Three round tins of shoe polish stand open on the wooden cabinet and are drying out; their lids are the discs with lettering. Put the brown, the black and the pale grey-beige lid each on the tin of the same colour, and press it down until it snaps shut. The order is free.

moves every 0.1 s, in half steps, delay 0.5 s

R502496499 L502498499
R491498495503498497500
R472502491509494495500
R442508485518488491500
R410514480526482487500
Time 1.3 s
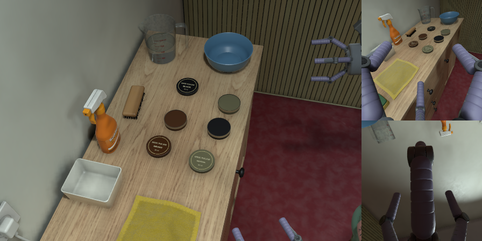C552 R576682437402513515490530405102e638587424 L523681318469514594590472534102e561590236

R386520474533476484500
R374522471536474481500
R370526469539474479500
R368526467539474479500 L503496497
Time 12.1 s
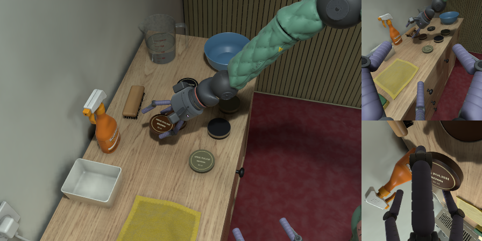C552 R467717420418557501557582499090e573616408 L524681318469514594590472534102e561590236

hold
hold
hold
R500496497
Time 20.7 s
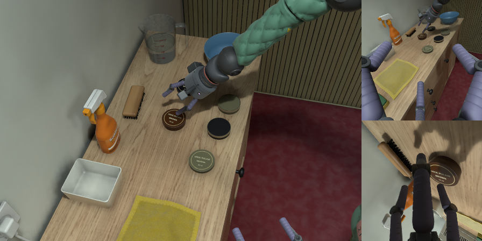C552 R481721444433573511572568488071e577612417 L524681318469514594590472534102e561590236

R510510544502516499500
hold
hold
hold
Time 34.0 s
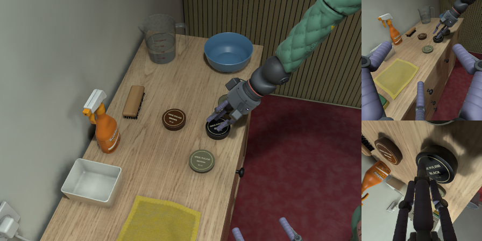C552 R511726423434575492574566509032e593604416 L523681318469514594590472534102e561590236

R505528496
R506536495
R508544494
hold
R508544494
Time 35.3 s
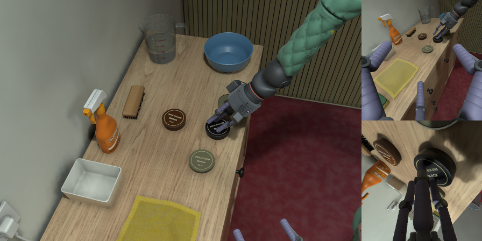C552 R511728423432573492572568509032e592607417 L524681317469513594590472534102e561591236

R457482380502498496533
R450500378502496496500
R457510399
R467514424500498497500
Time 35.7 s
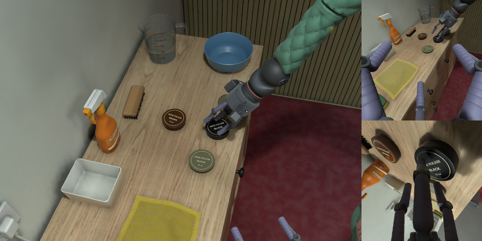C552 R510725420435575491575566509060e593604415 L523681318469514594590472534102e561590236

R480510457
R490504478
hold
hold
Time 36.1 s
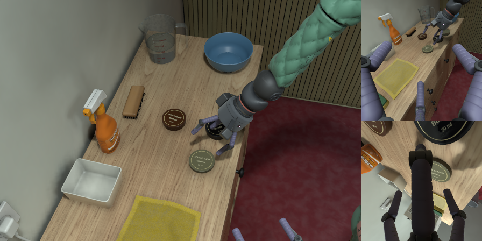C552 R503722403437577491576564511101e590602405 L523681318469514594590472534102e561590236

hold
hold
R503498500
hold
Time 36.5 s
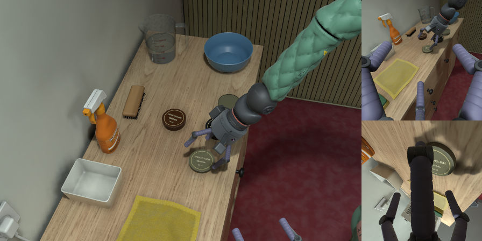C552 R499724395438578491577563511102e589605399 L523681318469514594590472534102e561590236

R504500502
hold
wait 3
R486518498
R473540496
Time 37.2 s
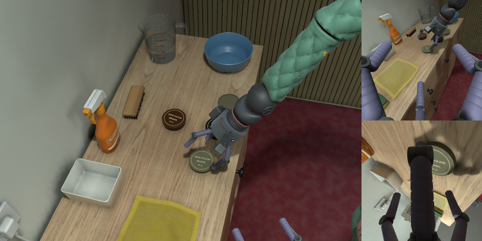C552 R499724395438578491577563511102e588605399 L523681318469514594590472534102e561590236

R468548495
R472542494
R483524498
hold
hold
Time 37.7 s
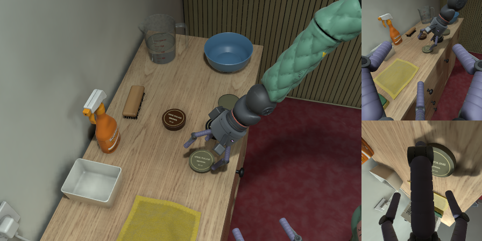C552 R499726395438578491577563511102e588606399 L524681318469514594590472534102e561590236

R502498499500500500463
hold
hold
hold
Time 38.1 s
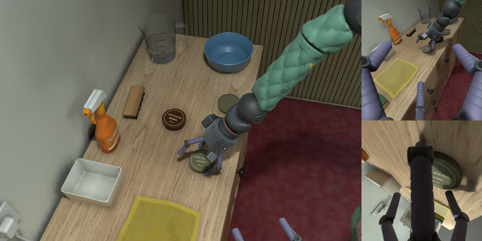C552 R494732395438578491577563511102e583613399 L523681318469514594590472534102e561590236

hold
hold
hold
hold
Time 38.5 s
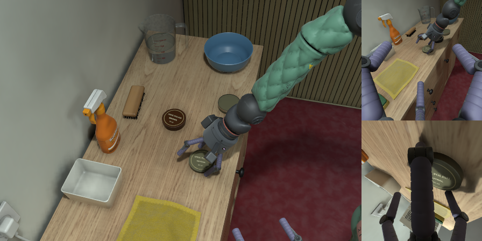C552 R494733395438578491577563511096e583614399 L523681318469514594590472534102e561590236

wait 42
R503494500
R504480505
R507460512500502503500
R516438539499506508500
R527426565500512513500
R538430592500516516500e551452531
R545442607499518518500
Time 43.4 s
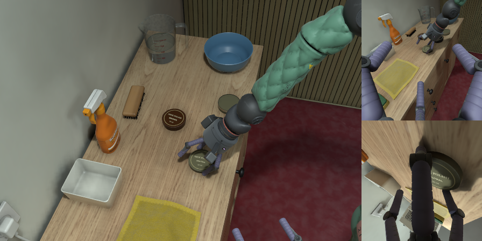C552 R494733395438578491577563511090e583614399 L523681318469514594590472534102e561590236

R549458618499520518500
R551470623501520520500
R551482626501520520500
R552492622501520520500
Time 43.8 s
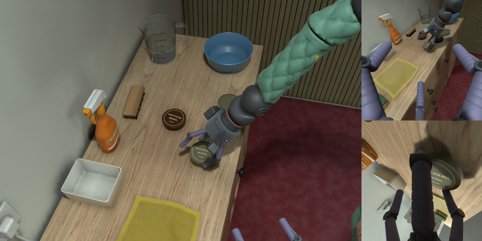C552 R496725400435576493575565509090e587608400 L523681318469514594590472534102e561590236

R543498604501516517500
R534502578500512513500
R522502546
hold
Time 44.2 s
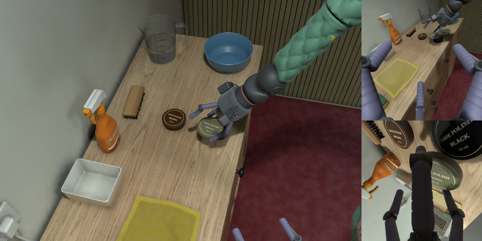C552 R503718417427569499569573501090e595604406 L523681318469514594590472534102e561590236

hold
R501496502500502500500
hold
hold
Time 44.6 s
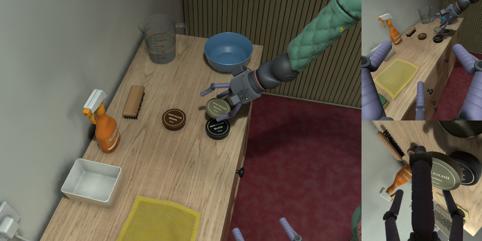C552 R510718435421561506561579495090e600606412 L523681318469514594590472534102e561590236

hold
hold
hold
hold
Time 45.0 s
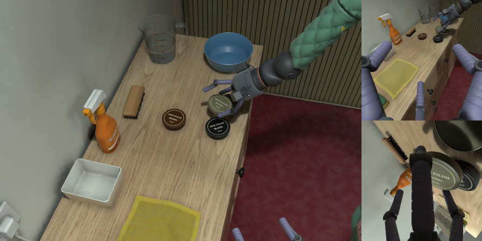C552 R511718438421560507560580494090e601607413 L523681318469514594590472534102e561590236

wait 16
R517500512
R533506528
R548514544
R554522551
R550526547
R541526539
R524524524
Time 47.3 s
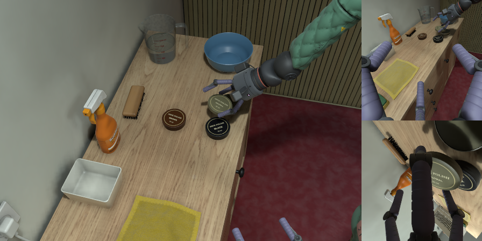C552 R511718438421560508560580494090e601607413 L523681318469514594590472534102e561590236

R507522512
R494514505
R486508501
R483506501500500487500
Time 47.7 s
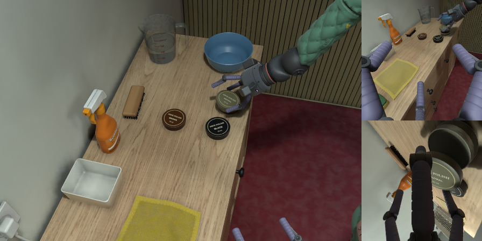C552 R519721445420560508560580494090e604609417 L523681318469514594590472534102e561590236

R486510498497500474500
R487516497495500463500
R489518499497500461512
R493512501499500470500
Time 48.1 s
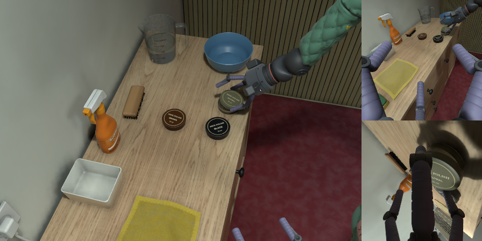C552 R521726448421560507560580494090e604612420 L523681318469514594590472534102e561590236

R498506501
hold
hold
hold
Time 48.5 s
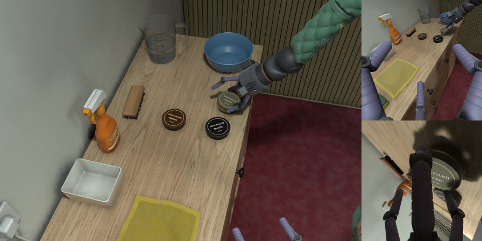C552 R518728449427568506568573493090e601611420 L523681318469514594590472534102e561590236

R503494497
R515482496
R525470496500502500460
R525470496500502500460
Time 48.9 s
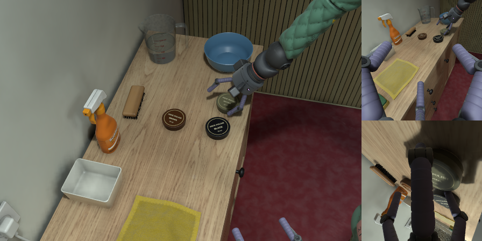C552 R517730449437577506577563493102e597609422 L523681318469514594590472534102e561590236

R517480496500500500460
hold
hold
R502496499500500500460
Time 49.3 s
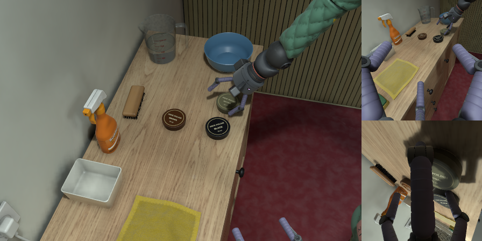C552 R518729449437577506577563493102e597608421 L523681318469514594590472534102e561590236

R500496497500500500460
R500496497500500500466
hold
hold
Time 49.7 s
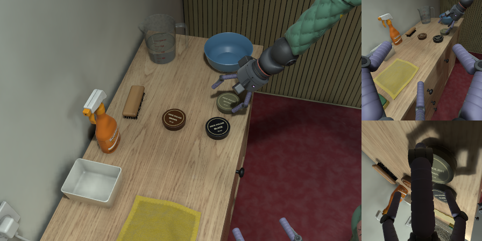C552 R521726449437577506577563492093e599605421 L523681318469514594590472534102e561590236

hold
hold
R502498499
R503504497
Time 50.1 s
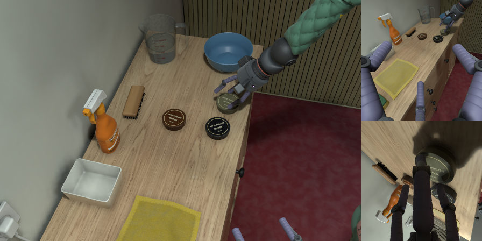C552 R521726448437578506577563492058e599605421 L523681318469514594590472534102e561590236

R503514497
R503524497
R505530496
R506536495
R507546492
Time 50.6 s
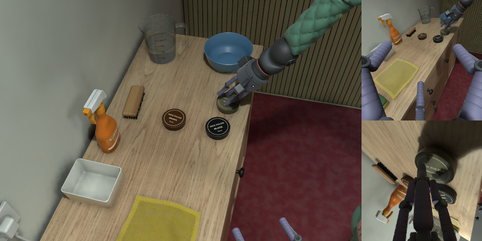C552 R521726448437578506577563492032e599605421 L523681318469514594590472534102e561590236

R507546492
R507546492
hold
hold
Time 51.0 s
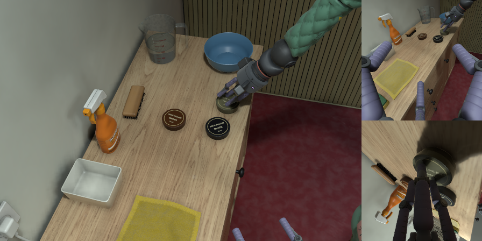C552 R521728449436577506577564493032e599607421 L524681318469514594590472534102e561590236

R505518496
R504492499498500494540
R507468499499500496540e504460502
R514442499500500497540
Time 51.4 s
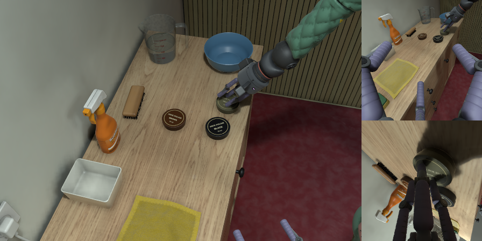C552 R521728448435576507575565493032e599608421 L524681317469513594590472534102e561591236

R529412497502500499540
R548398492502500499540
R565398491500500500540
R575406491500500500540
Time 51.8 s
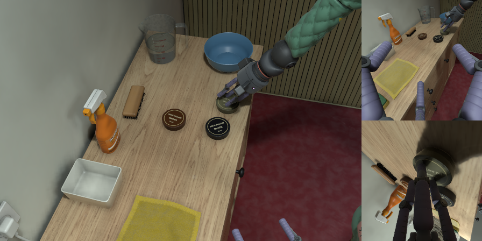C552 R521728449437577506577564492031e599607421 L523681318469514594590472534102e561591236

R569426490500500500531
R558446492
R536468494
hold
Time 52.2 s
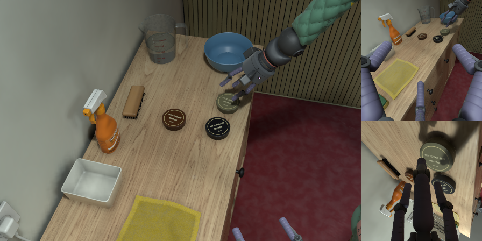C552 R526716448437578507577563493061e603597420 L524681318469514594590472534102e561590236

hold
R503496497
hold
hold
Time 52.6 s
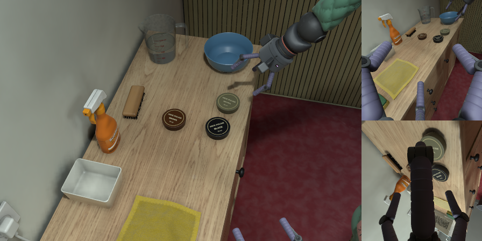C552 R536705447437577507577563492102e612585415 L524681318469514594590472534102e561590236

hold
hold
R500496497
hold
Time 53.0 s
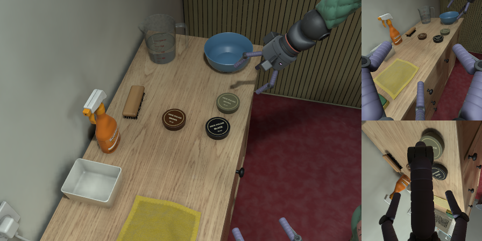C552 R537704447437578507577563492102e614583414 L523681318469514594590472534102e561590236

hold
hold
hold
hold
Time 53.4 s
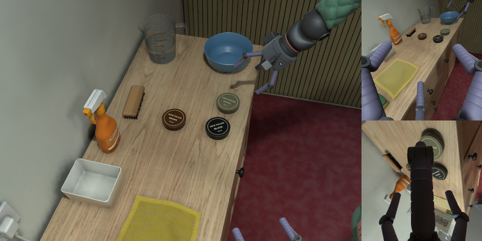C552 R537704447437578507577563492102e614583414 L523681318469514594590472534102e561590236

hold
hold
hold
hold
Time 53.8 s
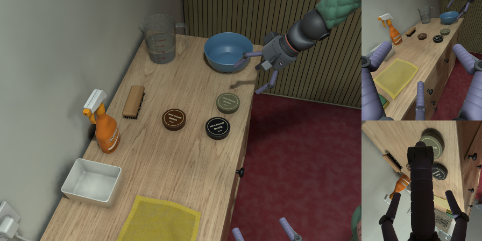C552 R537704447437578506577563492102e614583414 L523681318469514594590472534102e561590236

done
